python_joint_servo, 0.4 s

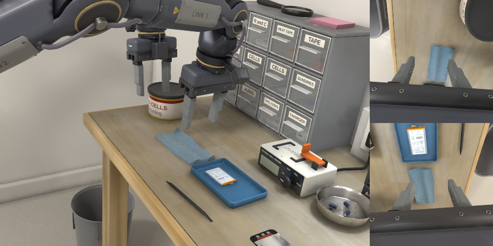R joints 1 60 21 49 -30 77 -77, 643 -126 883, -1 15 -99, -100 -9 0, 59. L joints -5 59 19 55 -29 72 -59, 626 61 883, 2 -15 -99, 100 9 0, 60. Torso joints 452. Camera 199 -772 1234, 48 77 -42, 86 -50 9
right.servo_j([0.015, 1.047, 0.364, 0.852, -0.521, 1.351, -1.342])
right.gripper.move(0.059)
left.servo_j([-0.093, 1.033, 0.330, 0.951, -0.504, 1.260, -1.037])
left.gripper.move(0.060)
torso.move(0.452)

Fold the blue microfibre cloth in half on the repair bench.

finish()
